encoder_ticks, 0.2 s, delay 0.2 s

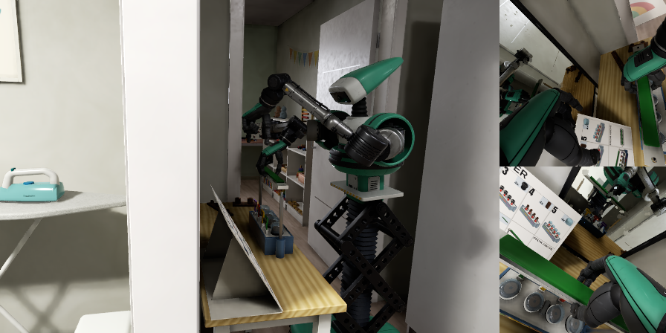R joints 91 26 -81 122 54 -103 93, 409 7 273, 0 -2 -100, 100 -7 0, 33, tips 15 23 124, 23 71 125, 6 71 125, -10 42 56, -22 41 51. L joints 91 46 -54 92 98 -88 -13, 505 147 423, 0 0 -100, -50 87 0, 48, tips 15 -4 124, 15 -90 125, 6 -44 74, -10 -41 66, -22 -40 60. Torso joints 291. Base. Camera 826 1310 549, -24 -95 -18, -97 24 3
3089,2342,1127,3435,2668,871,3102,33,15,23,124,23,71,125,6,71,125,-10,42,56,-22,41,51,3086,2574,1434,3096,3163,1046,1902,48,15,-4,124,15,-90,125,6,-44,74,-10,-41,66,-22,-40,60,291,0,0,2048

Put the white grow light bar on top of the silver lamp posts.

3078,2352,1114,3450,2638,889,3107,19,16,38,121,23,62,123,6,64,123,-10,42,56,-21,41,52,3086,2575,1435,3097,3163,1046,1903,48,15,-4,124,15,-90,125,6,-44,74,-10,-41,66,-21,-40,60,291,0,0,2048
